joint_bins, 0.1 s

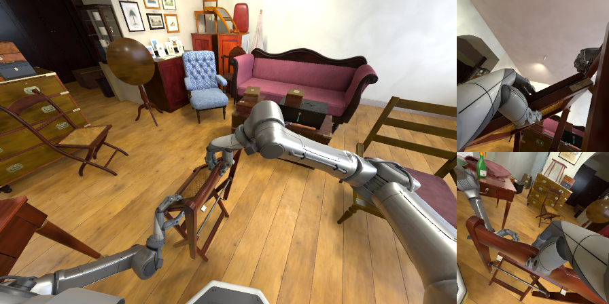R joints 65 31 -51 126 73 -72 28, 470 102 770, -15 11 -98, 27 96 6, 10, tips 16 37 134, 20 63 135, 7 64 135, -11 64 131. L joints -3 53 -52 94 -117 -71 -154, 439 252 572, 78 -63 1, -42 -53 -73, 32, tips 15 -28 134, 26 -76 135, 6 -77 135, -11 -76 131. Torso joints 444. Base. Head 9 41. Camera 138 15 1151, 75 11 -66, 15 -99 0

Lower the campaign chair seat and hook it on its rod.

125 130 128 130 128 129 127 0 128 128 128 128 128 128 128 128 128 128 128 128 130 127 126 122 121 127 120 44 128 128 128 128 128 128 128 128 128 128 128 128 128 128 128 128 128 128
